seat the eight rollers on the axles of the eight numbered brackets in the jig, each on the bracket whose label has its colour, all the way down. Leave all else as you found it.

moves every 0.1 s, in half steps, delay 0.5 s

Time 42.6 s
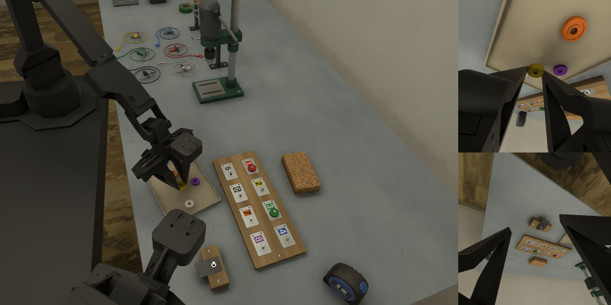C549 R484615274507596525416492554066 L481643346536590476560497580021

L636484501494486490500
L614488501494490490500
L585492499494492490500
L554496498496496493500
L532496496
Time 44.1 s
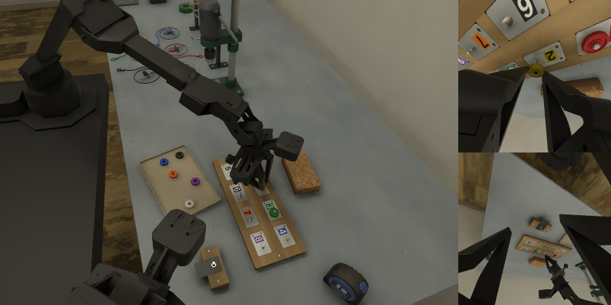C549 R484615274507596525416492554066 L527644348539590483544497590021

L509488496
hold
hold
hold
hold
L509488496
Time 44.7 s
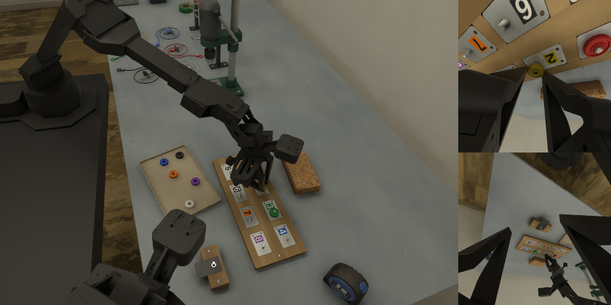C549 R484615274507596525417492554066 L527646348539591484544497590021

L509492496
L509496496
L509498496
hold
L509492498499500498513
L507488498
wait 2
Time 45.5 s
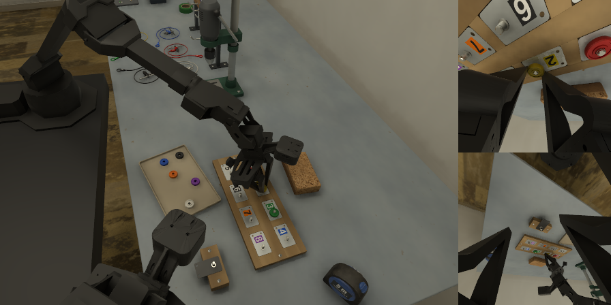C549 R484615274507596525417492554066 L527647348539591484544497590021

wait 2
L510456494498500493500
L510430494494500490500
L501416496
L489406501
L460408510496502491500
L433422518498504493500
L409436524
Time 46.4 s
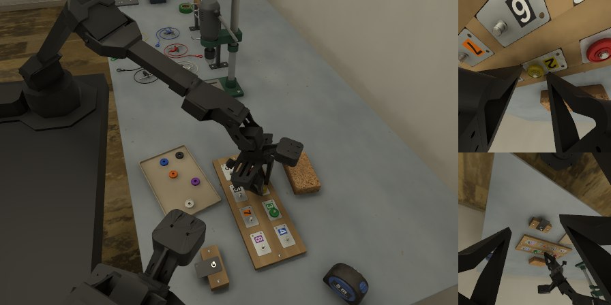C549 R484615274507596525417492554066 L527648348539591484544498590034

L394450526496506493500
L385460528493506488500
L382466531491506485500
L382468533489506480500
L381470535487506478500
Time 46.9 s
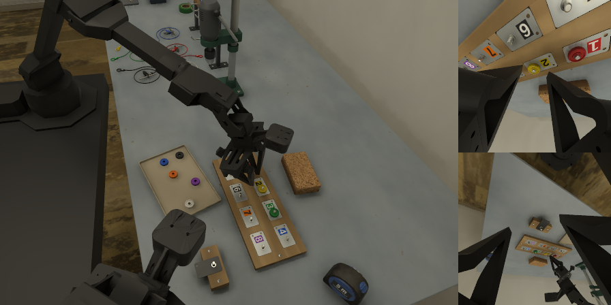C549 R484615274507596525417492554066 L520640350539591483544498590034

L381472535486508474500
L381476537485508471500
L384484534483508471500
L392494532483506471500
L410512526485506478500
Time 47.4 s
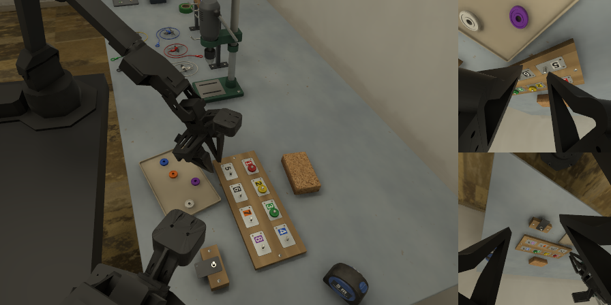C549 R484615274507596525417492554066 L496639358542588480547498588034

L431528517
L461534515496500493500
L483532510499500498500
hold
hold
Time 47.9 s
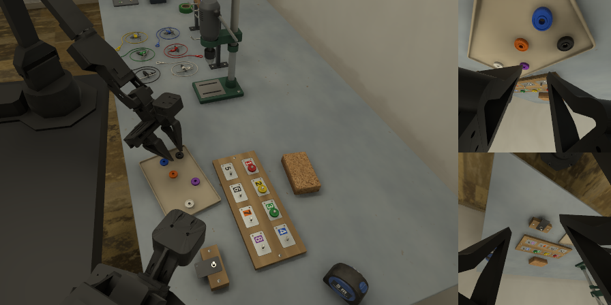C549 R484615274507596525417492554066 L473639365554579470551498586034

L500504500
hold
L501500498
L499504496
L498510491499502498494
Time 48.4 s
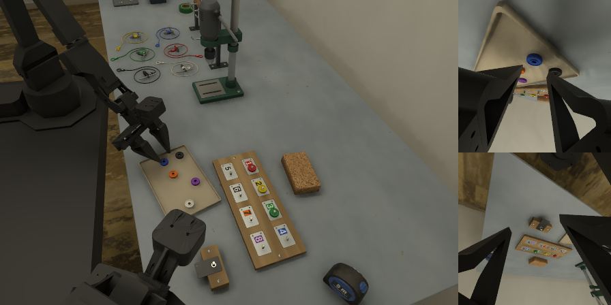C549 R484615274507596525417492554066 L466646368556576468552498586034

L498514491
L498514493500502500500
hold
L499504498500502500500
hold
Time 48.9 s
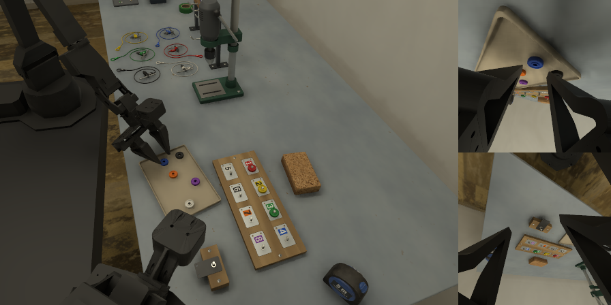C549 R484615274507596525417492554066 L466646368556576468552498585033

L501498496499502498472
hold
hold
L501498498500500500500
hold
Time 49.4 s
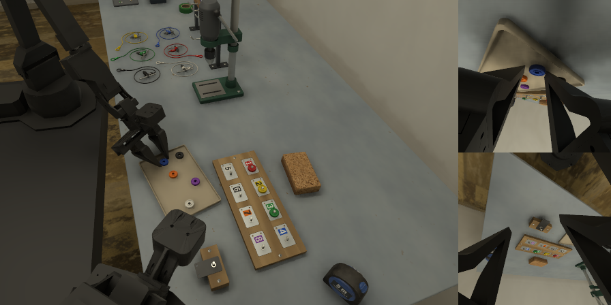C549 R484615274507596525417492554066 L465649367556576467553498585028

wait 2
L505474497497500495500
L512452495496500493500
L521434489
L534428480
L554440467500500500500
L568456454503502505500
L577470444508502510500
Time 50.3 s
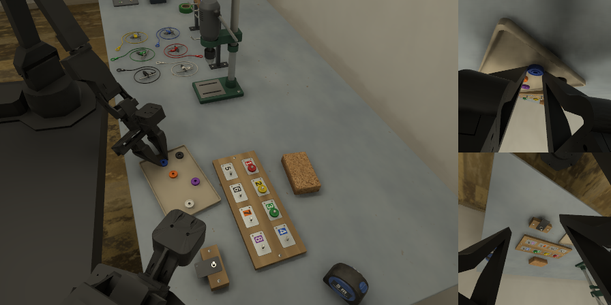C549 R484615274507596525417492554066 L466649367556576467553498585021

L592486427511504515500
L611490417512504518500
L627490411511504515500
L629490403509504515500
L627488401
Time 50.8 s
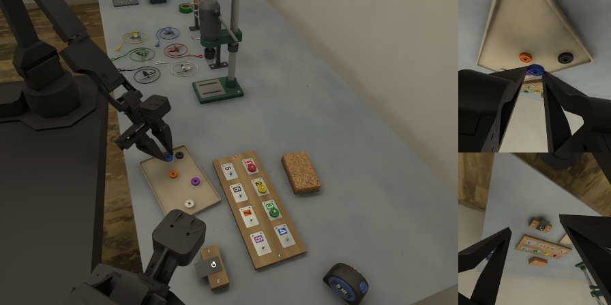C549 R484615274507596525417492554066 L471640364555577468552498585021

L625486401503502505500
L625482402498502499500
L627480403495502495500
L627478403491502487500
L627476403488502482500
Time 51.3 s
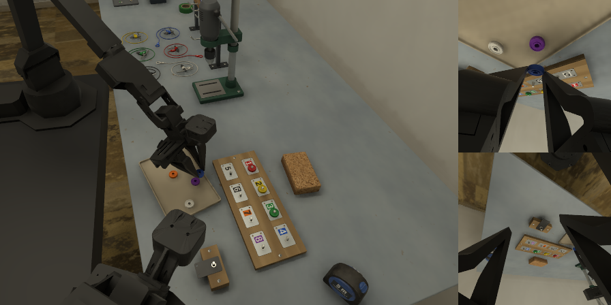C549 R484615274507596525417492554066 L491640350544586474555497584021

L620476405485502478500
L608476410482502475500
L589480428484502475500
L568484445485502479500
L543486464489500485500
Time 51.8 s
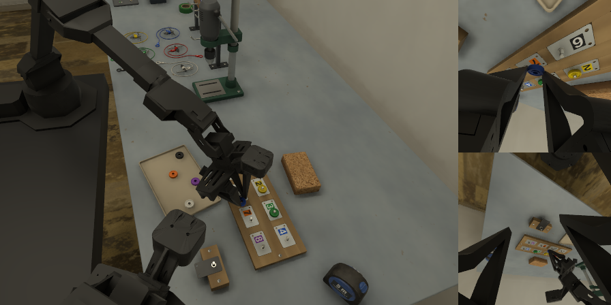C549 R484615274507596525417492554066 L516641332543587474555497583021

L524488479
hold
hold
L509474490
hold
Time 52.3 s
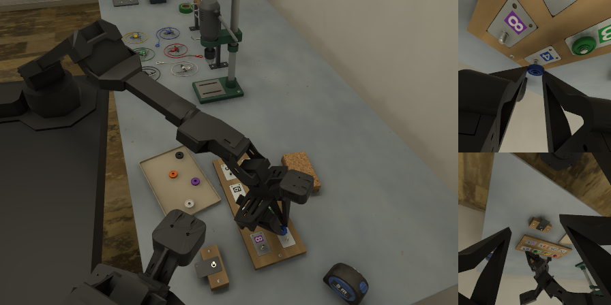C549 R484615274507596525417492554066 L535642318553578467556497583021

hold
L508472492
L510472494
L509478496497500495500
L507486498
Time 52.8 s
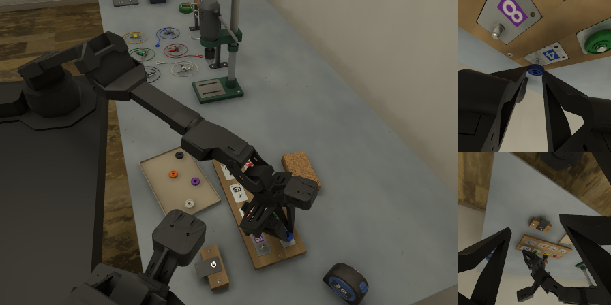C549 R484615274507596525417492554066 L537644316555577466555497583021

L507488496
hold
hold
L507486498
hold
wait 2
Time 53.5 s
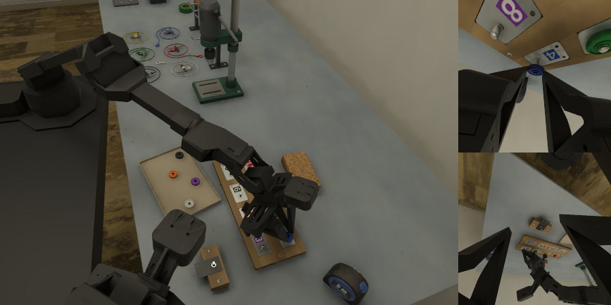C549 R484615274507596525417492554066 L538644316555576466555497583021

L505486497
hold
hold
hold
L507486496
L507486496497500495500
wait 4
L502490499498500499500
L500490500500500500500
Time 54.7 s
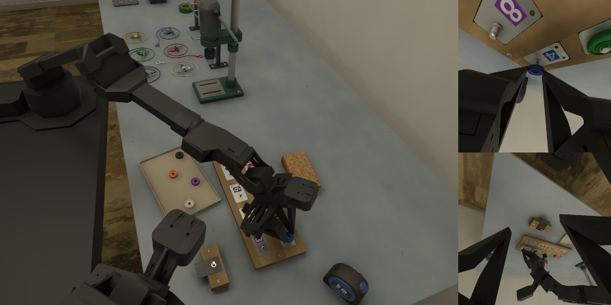C549 R484615274507596525417492554066 L538644316555576466555497583021

hold
hold
L501490498
L502490499499500498500
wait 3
L505464495497500495500
L508440494496500493500
L507430496
L507428496497500495500
L505448497497500495500
L507468496499500496500
L507476496
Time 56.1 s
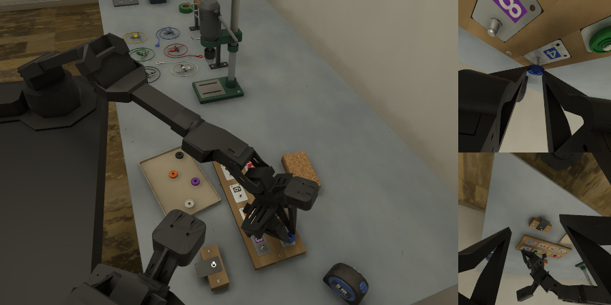C549 R484615274507596525417492555066 L538644316556575465555497583021

hold
hold
L508454494495500495500
L508436492494500492500
L508430492491500487500
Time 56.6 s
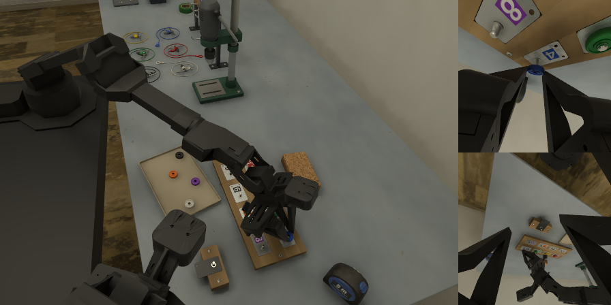C549 R484615274507596525417492555066 L538644316555577466555497583021

L510426492488500482500
L508432492485500478500
L508444494483500477500
L505470495486500482500
L503488497492500490500
L505484497
L505476497
hold
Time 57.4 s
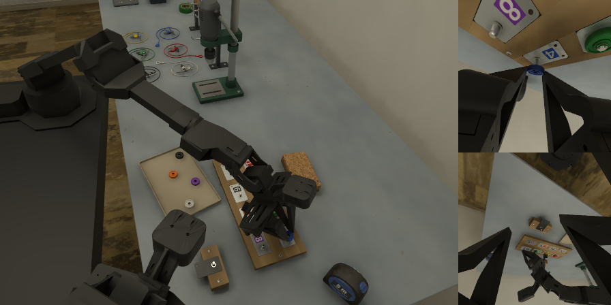C549 R484615274507596525417492555066 L538643316557574465555497583021

hold
L503486497499500498500
L502496499498500499500
L502500499
L503502497
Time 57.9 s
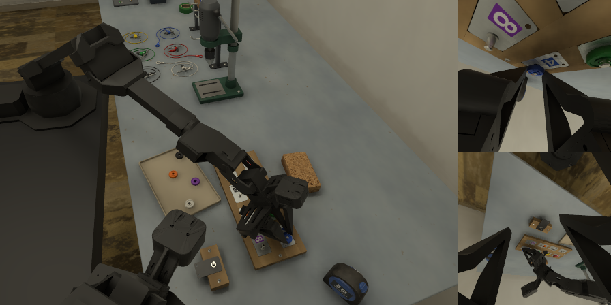C549 R484615274507596525417492555066 L537646316561570462555497583021

hold
L503500497498500499513
hold
L501496496
hold
hold
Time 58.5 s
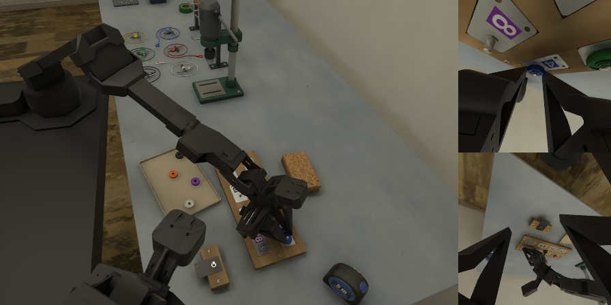C549 R484615274507596525417492555066 L537647316561570462555497583021

hold
L502462492497502495500
L502432492496502493500
L495416497497502495500
L479406503500502500500
L447400513504502507500
L413408525509504515500
L379424535514506518500
L359440542513506520500
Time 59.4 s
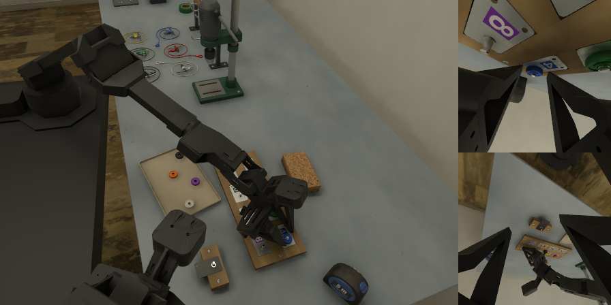C549 R484615274507596525417492555066 L537647317560570462555498583034

L349452547512508518500
L346462553511508515500
L352470552508508510500
L366478547505508505500
L391490538502508501500
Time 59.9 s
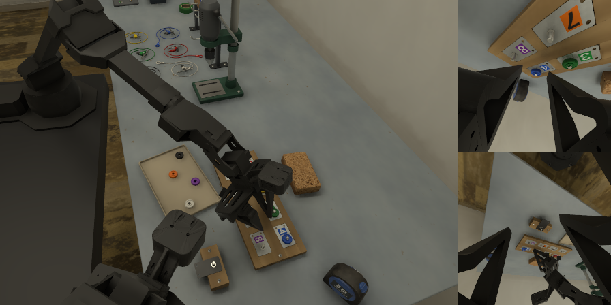C549 R484615274507596525417492555066 L522640322550580467557498582034

L421502527500506500500
L452518518500504500500
L477530510501502502500
L493518502
hold
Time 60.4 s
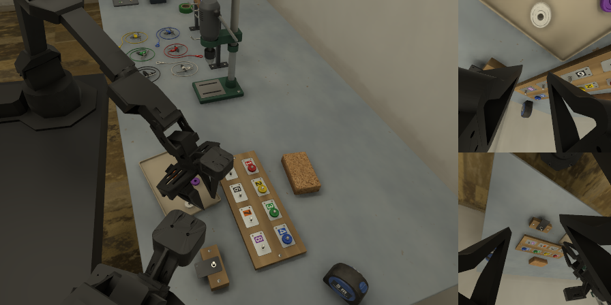C549 R484615274507596525417492555066 L493641333538589473561498579034

L501504498
hold
hold
L505502497
L509506498497498497494
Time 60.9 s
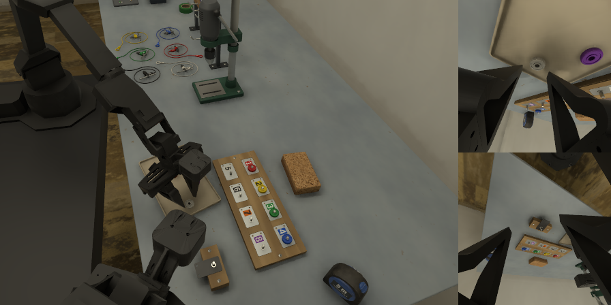C549 R484615274507596525417492555066 L484647337535590474563498577034

L509510498
L508508500499498498500
hold
hold
hold
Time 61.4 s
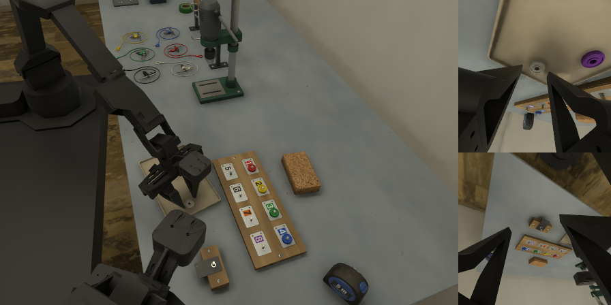C549 R484615274507596525417492555066 L484648337535590474563498577034

hold
L504496501498500499472
hold
hold
hold
hold
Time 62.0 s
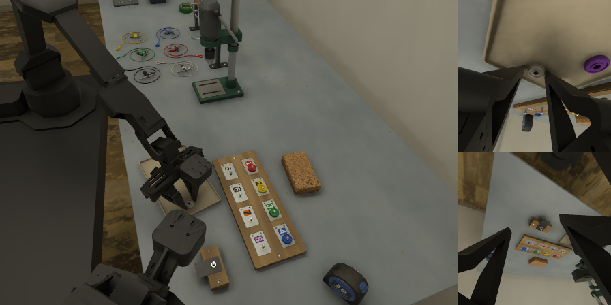C549 R484615274507596525417492555066 L484650337535590474563498578028

hold
L509468496497500495500
L514442495494498490500
L524424502492496490500
L540412515492492490500
L565424544496484493500
L593442570497474495500
L613454590497470495500
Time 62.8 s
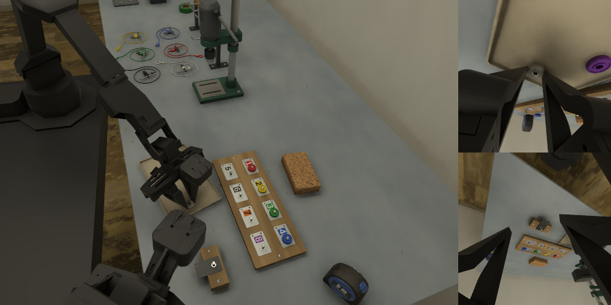C549 R484615274507596525417492555066 L484650337535590474563498578021

L620468595497468495500
L600488582499474498500
L577496560499480498500
L550500532
L530500510
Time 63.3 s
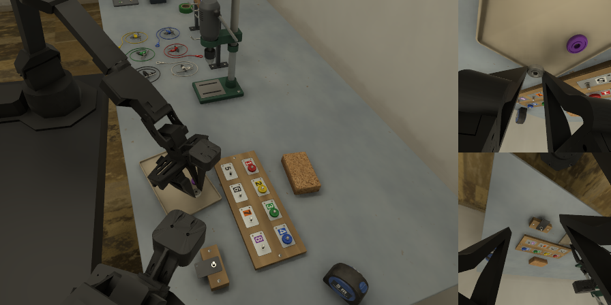C549 R484615274507596525417492555066 L490643342537590476558498581021

hold
L514490493
hold
hold
L517480492496500493500
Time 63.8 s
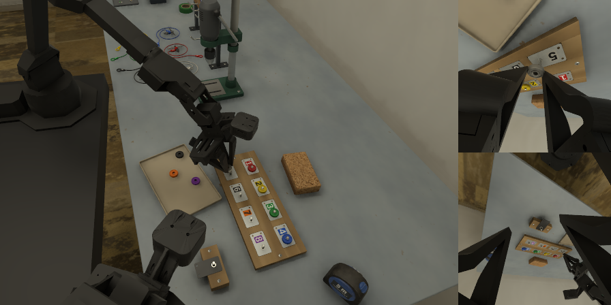C549 R484615274507596525417492555066 L507642358541590482544498590021

L517480490
L515490491
L512502495499500498500
L510504494
L510500494499500498500
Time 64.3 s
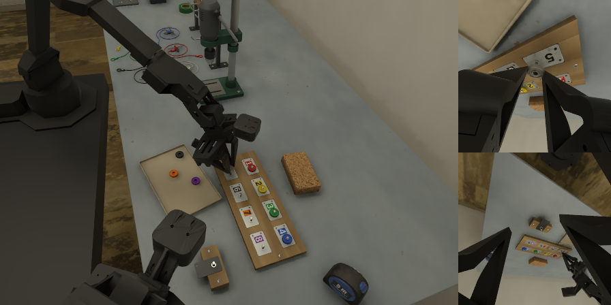C549 R484615274507596525417492555066 L508644359540590483543498590021

hold
L512490493497500495500
hold
hold
hold
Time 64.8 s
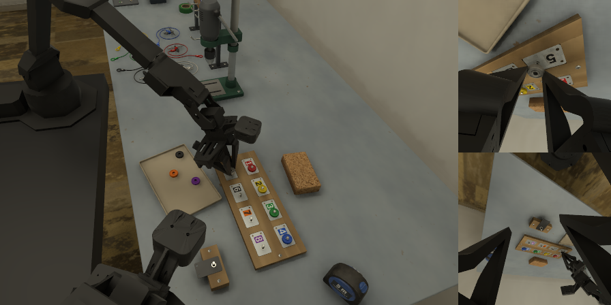C549 R484615274507596525417492555066 L508645359541590483543498590021

L510488494
L510494494
L510498494499500498500
L507500496
L507498496
L510492494499500498513
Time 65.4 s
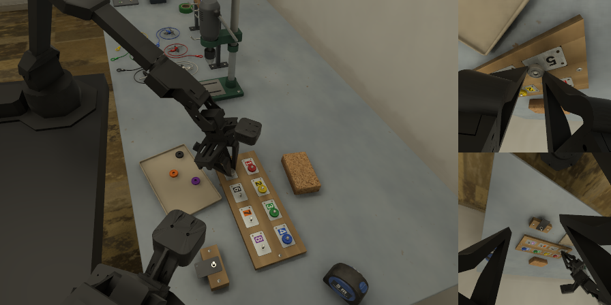C549 R484615274507596525417492555066 L509646358541590483543498590021

hold
hold
hold
hold
hold
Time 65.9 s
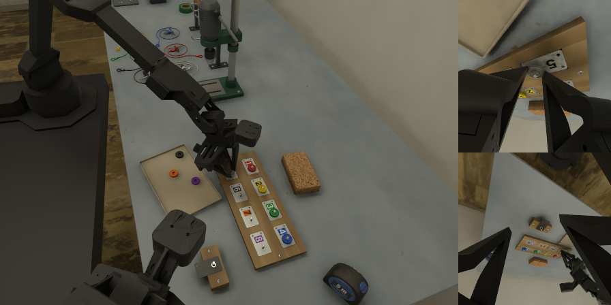C549 R484615274507596525417492555066 L509648358541590483543498590021

L510462494496500493500
L510436494495500488500
L498422499
L477414508
L437426529
L399444548
L372462562
L365480566
L383498558
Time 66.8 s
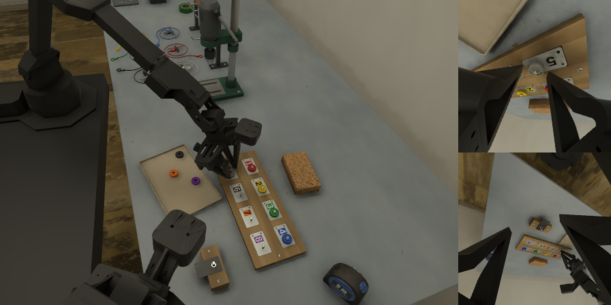C549 R484615274507596525417492555066 L509645358542589482543498590034

L410514545497498495500
L445528529498498499500
L471536515501498502500
L490526508501500502500
hold
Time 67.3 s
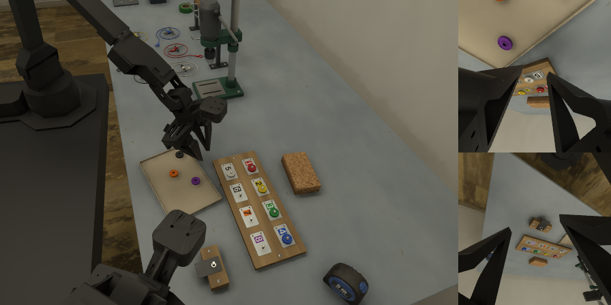C549 R484615274507596525417492555066 L489639367543589482543498590034

hold
hold
L501506504499498502500
L502512509499496502494
L502516509
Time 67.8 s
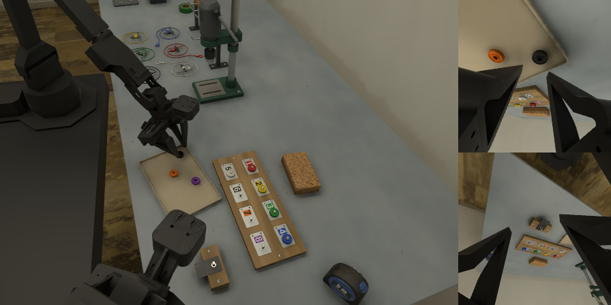C549 R484615274507596525417492555066 L477646373542589483542498591034

L503516505
L503510503500498500500
hold
L502500501
hold
